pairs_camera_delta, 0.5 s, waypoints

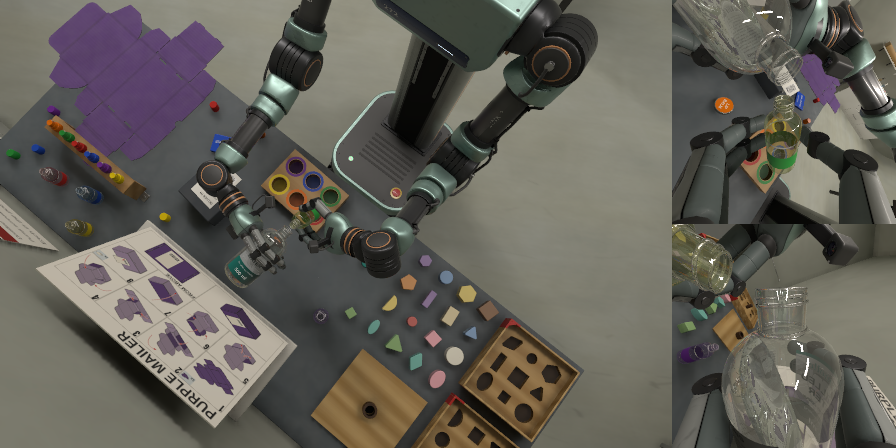R -125 87 1023, 60 79 -9, -18 2 -98, 14, tips 0 -19 143, 12 12 143, -12 14 144. L -71 -12 1068, -67 -30 68, -1 -91 -41, 30, tips 0 23 144, 12 -24 146, -12 -25 146. Base. Camera 1303, 0 -17 -99

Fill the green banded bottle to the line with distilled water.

R: position x=+5 y=-5 z=+4 rotation rx=-2.7 ry=-1.4 rz=-2.1 grip=-13 thumb thumb_x=+0 thumb_y=+14 thumb_z=-5 index index_x=+0 index_y=-7 index_z=-1 middle middle_x=+0 middle_y=-2 middle_z=-1 | L: position x=+2 y=+1 z=+0 rotation rx=-1.7 ry=+1.9 rz=+0.8 grip=-15 thumb thumb_x=+0 thumb_y=-28 thumb_z=-12 index index_x=+0 index_y=+24 index_z=-9 middle middle_x=+0 middle_y=+24 middle_z=-9 | base forward=+0 left=+1 turn_left=+0.0
